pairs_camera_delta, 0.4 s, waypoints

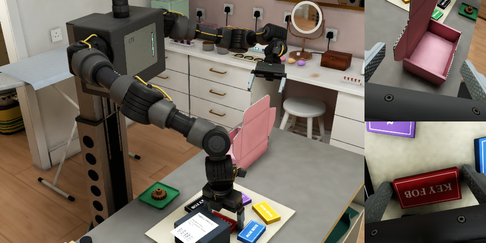R 130 295 1265, 13 80 59, 80 27 -54, 103. L 324 -126 1617, -31 82 -47, -93 -16 34, 110. Base. Camera 881, -2 -88 -47

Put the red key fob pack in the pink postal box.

R: position x=+0 y=+0 z=+0 grip=-31 | L: position x=+0 y=+0 z=+0 | base forward=+0 left=+0 turn_left=+0.0
